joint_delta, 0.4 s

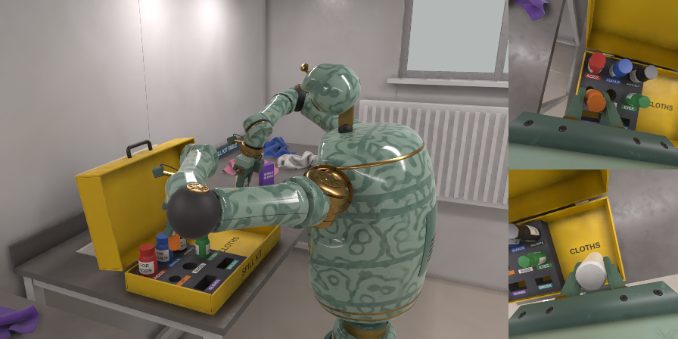R joints 126 27 -103 122 -113 92 -114, 425 -72 196, 27 0 -96, -1 -100 -1, 37. L joints 123 67 -103 134 109 -97 97, 449 270 196, 42 0 -91, 1 -100 0, 29. Torso joints 287. Base. Camera -176 1105 667, 41 -86 -30, -90 -43 -1

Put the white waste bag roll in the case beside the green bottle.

R500502500501500500500488 L501498500500501499503489 B500576500
